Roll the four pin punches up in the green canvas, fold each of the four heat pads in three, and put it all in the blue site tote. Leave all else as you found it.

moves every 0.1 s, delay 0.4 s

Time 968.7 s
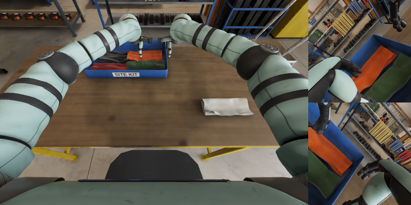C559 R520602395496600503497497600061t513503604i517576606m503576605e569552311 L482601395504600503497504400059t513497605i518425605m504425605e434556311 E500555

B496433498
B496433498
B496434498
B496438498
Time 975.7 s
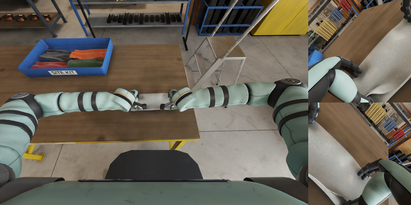C559 R522633332497600501497499600061t513503604i517576606m503576605e595569297 L476633332504600501498501400059t513497605i518425605m504425605e401578292 E500555

R500501499
L500501499
Lt500500499m500499501
hold
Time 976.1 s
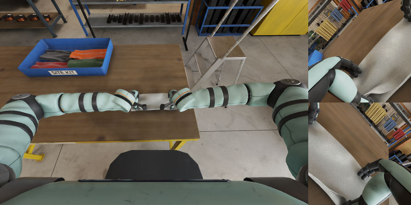C559 R522634332497600501497499600061t513503604i517576606m503576605e595569298 L476634332504600502498502400059t513497605i518425605m504425605e401579292 E500555

Rm500499501
Lm500499502
hold
L500502500
R500501500 L500502500498500500500
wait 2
R500501499 L500502499m500498501
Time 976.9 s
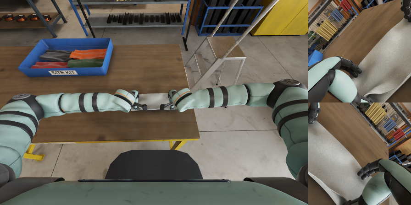C559 R522634332497600501497499600061t513503604i517576606m503576605e595570298 L476634332504600502498502400060t513497604i518425605m503425605e401579293 E500555

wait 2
Rt500507501i500496500m500495500 Lt500493500i500506500m500505500
hold
R500502499 Li500506500
R500501499t500504500i500496500m500495500 Lt500494500i500505500m500505500
L500501498t500494500i500505500
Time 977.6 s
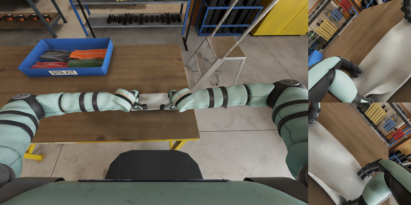C559 R522634332497600502497498600061t513503604i517576606m503576605e595570298 L476634332504600502498502400059t513497604i518425605m503425605e401579293 E500555

Rt500503500i500496500m500495501 Li500505500
Rt499504500i500496500m500495501 Lt499496500i500505500m500505500
R500502499i500496500 L500502498t499496500i500505500
Rt500504500i500495500m500495500 Li500505500m500505501
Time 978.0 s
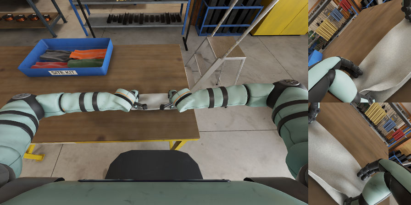C559 R522634332497600502497498600052t513508605i517572606m503574605e595570298 L476634332504600502498502400049t513491604i518431605m503427605e401579293 E500555

R500501498i500495500m500495500 Lt500496500i500505500
Rt500504500i500495500 L500502499t500496500i500505500m500504501
R500502499t500504500i500494500m500495500 Li500505500m500500501
Rt500504499i500494499m500495500 Lt500496500i500505500
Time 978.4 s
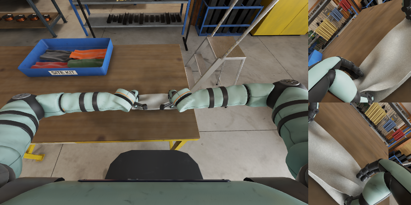C559 R522634332497600502497498600045t513512605i517568606m503571605e595570298 L476634332504600501498502400041t513487604i518436605m503430604e401579293 E500555

Rt500504500i500493500 Li500505500
Rt500505500i500494500m500496501 Lt500496500i500506500
Ri500495500m500496500 Lt500496500i500506500
Rt500505500i500493500m500496501 Lt500495500i500506500
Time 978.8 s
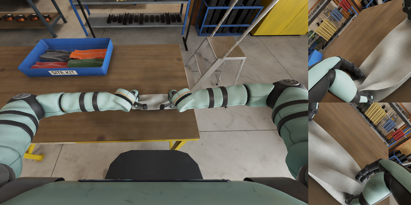C559 R522634332497600502497498600038t513515605i517563606m503568605e595570298 L476634332504600502498502400036t513485604i518441605m503431605e401579293 E500555

Rt499505499i500493499m500495500 L499502499i500507500
Rt499505500i500493500 Lt500495500i500508499
Rt499505499i500493499m500495500 Lt499494500i500509499
Rt500504500i500493500 Lt499494500i500504499
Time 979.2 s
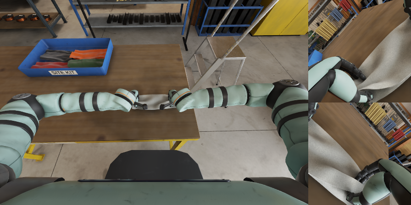C559 R522634332497600502497498600029t513519605i517557606m503564605e595570298 L476634332504600502498502400032t513483605i518446606m503430605e401579293 E500555

Rt500505500i500492500m500496501 Lt499494499
Ri500493499m500496500 L500502499t499493499
Rt500505500i500498499m500496500 Lt500493499
Rt500506500m500495500
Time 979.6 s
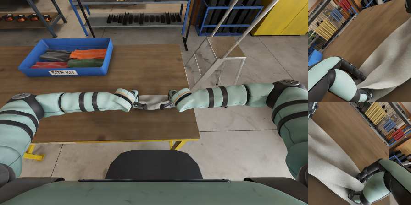C559 R521634332497600502497498600019t513523605i517552606m503559605e595570298 L476634332504600501498501400027t513481605i518451606m504431605e401579293 E500555

Rt500502499m500495500 Lt500494499
R501502499m500495500 Lt500494500
Rt500504499i500497499m500499500
Rt500511498i500493498m500498499 Lt500499499i500504499
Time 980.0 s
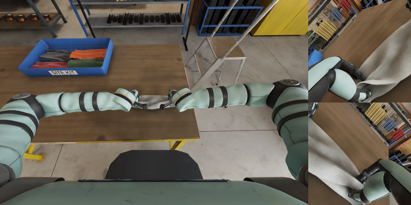C559 R521634332497600501497499600013t513526605i518548606m504555605e595570298 L476634332504600501498501400024t513477605i518451606m503430605e401579293 E500555

Rt501517495i499490496m500497498 Lt500492498i499508498m500504500
Rt501520493i499488495m500495498 Lt501486495i499512496m500506499
R501501499 Lt501481494i499514495m500507499
Lt501484494
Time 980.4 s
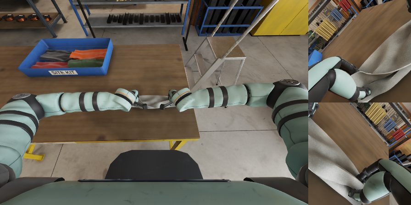C559 R522634332497600501497499600011t513526605i518548606m504552605e595570298 L476634332504600501498501400021t513475605i518451606m503430605e401579293 E500555

R500502499
L499502498m500502500
hold
hold
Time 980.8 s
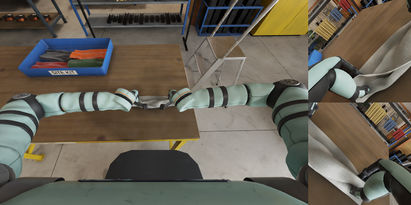C559 R522634332497600501497499600005t513531604i518547605m503552605e595570298 L476634332504600501498501400012t513470604i518455605m504435604e401579293 E500555

Lm500502500
L500503499
Lt501487495i497512495
R501501499 L499502499
L499502499i498512495
R500502499
hold
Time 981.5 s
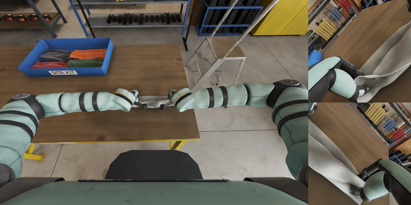C559 R521634332497600501497499600005t513532604i518547605m503551605e595570298 L476634332504600501498501400010t513469603i519455605m504437604e401579293 E500555

hold
hold
hold
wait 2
L500503499
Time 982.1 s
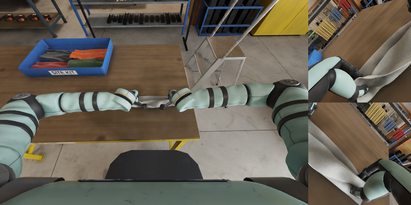C559 R521634332497600501497499600005t513532604i518547605m503552605e595570298 L476634332504600501498501400010t512469603i517455605m504438604e401579293 E500555

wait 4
R501501499 L499502498
R501500499 L499501498
R500499499 L500500499
R500497499 L500498499
R500495499 L499496499
R500494499 L499494499
R500492499 L500492498
R501491499 L500491498
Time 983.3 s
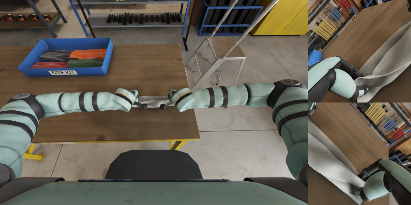C559 R522634332497600501497499600005t513532604i518547605m503551605e595570297 L476634332504600501498501400009t513469603i517455605m504438604e401579293 E500555

R501490499 L500490499
R500489499 L500489499
R500489499 L500489499
R500489499 L500489500
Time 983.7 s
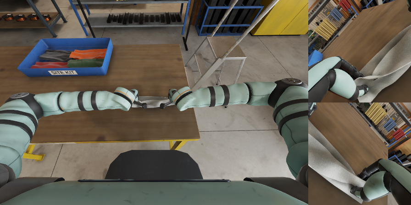C559 R521631332497600501497499600004t513533604i518547605m503551605e595569298 L476632332504600501498501400009t512469603i517455605m504439604e401578293 E500555

R500490499 L500489499
R500491499 L500491499
R500492499 L500493499
R500494499 L500495499
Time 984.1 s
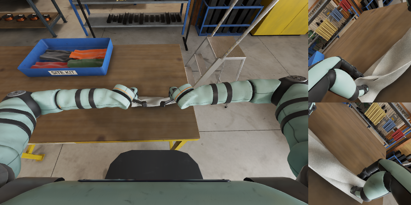C559 R522627332497600501497499600004t513533604i518547605m503551605e596566298 L476628332504600501498501400009t512469603i517455605m504439604e400576293 E500555

L500496499
hold
hold
hold
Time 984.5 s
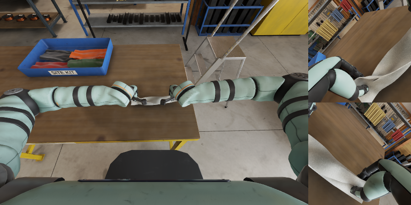C559 R522624332497600501497499600004t513533604i518547605m503551605e596564298 L476624332504600500498501400009t512469603i517455605m504439604e400574294 E500555

hold
R500493501 L500493502
R500487505 L500487505
R500482508 L500482508
R500479511e501484504 L500480510
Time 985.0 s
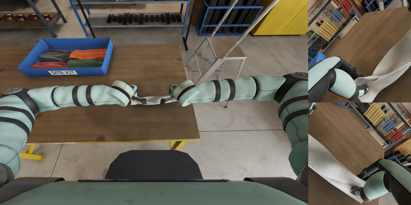C559 R522623332497600501497499600004t513533604i518547605m503551605e596564298 L476624332504600500498501400009t512469603i517455605m504439604e400574294 E500555

R500480513e499484504 L500480513
R500482514e500487503 L500482514
R501484515 L500484515
R501485516 L501485516
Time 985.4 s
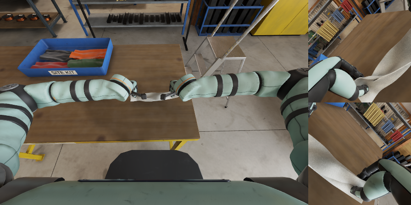C559 R522618335497600501497499600004t513533604i518547605m503551605e597561299 L476618335504600501498501400009t512469603i517455605m504439604e400571296 E500555

R501485518 L501486518
R501487519501500500500 L501486519501500500500
R501487520 L501487520
R501488520 L501489521
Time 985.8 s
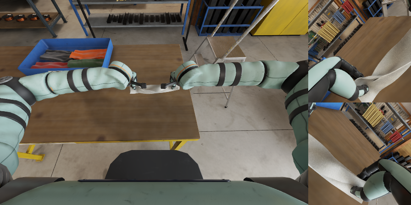C559 R522611342497600501497499600004t513533604i518547605m503551605e596555301 L476611342504600500498500400009t512469603i517455605m504439604e401566298 E500555

R501490521501500500500 L501490522501501500500
R501491523 L501491523
R501493521 L501493521
R502495518501500500500 L501495518501500500500e508496505
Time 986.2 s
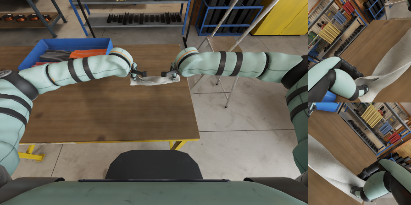C559 R522605351497600501497499600004t513533604i518547605m503551605e595552302 L477606351504600501498501400009t512469603i517455605m504439604e403563301 E500555

R501497513 L501496514e506496504
R500497509 L500497509
R500498504501500500500 L500498504501500500500
L500498500
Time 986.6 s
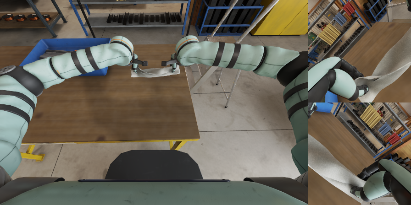C559 R523603361497600501497498600004t513533604i518547605m503551605e592551303 L477603361504600501498501400009t512469603i517455605m504439604e407561303 E500555

hold
R501498499
hold
hold
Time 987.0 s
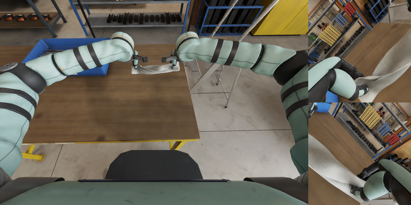C559 R523602364497600502497498600004t513533604i518547605m503551605e591551304 L477603365504600502497502400009t512469603i517455605m504439604e409560304 E500555

B500503500
B500509500
B501516500
B501523500
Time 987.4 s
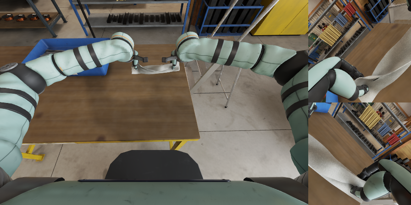C559 R523602365497600502497497600004t513533604i518547605m503551605e591551304 L477603365504600502497502400009t512469603i517455605m504439604e409560304 E500555

R495498499 B501529501
B501535501
B501540501
B501546501
